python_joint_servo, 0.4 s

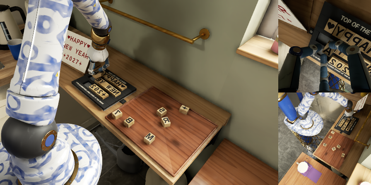R joints -23 28 10 106 18 38 112, 449 310 78, 1 32 -95, -8 -94 -32, 24, tips 0 -16 145, 20 8 146, -20 9 147. Torso joints 583. Base. Camera 20 -359 605, 57 51 -65, 69 -72 4
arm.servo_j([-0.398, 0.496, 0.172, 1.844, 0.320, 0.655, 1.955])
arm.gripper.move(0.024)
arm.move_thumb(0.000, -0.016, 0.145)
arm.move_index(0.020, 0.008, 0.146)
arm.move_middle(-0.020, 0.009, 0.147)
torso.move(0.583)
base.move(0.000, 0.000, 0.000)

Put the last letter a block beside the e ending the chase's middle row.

arm.servo_j([-0.394, 0.527, 0.208, 1.829, 0.338, 0.631, 1.898])
arm.gripper.move(0.009)
arm.move_thumb(0.000, -0.016, 0.144)
arm.move_index(0.012, 0.007, 0.144)
arm.move_middle(-0.012, 0.007, 0.144)
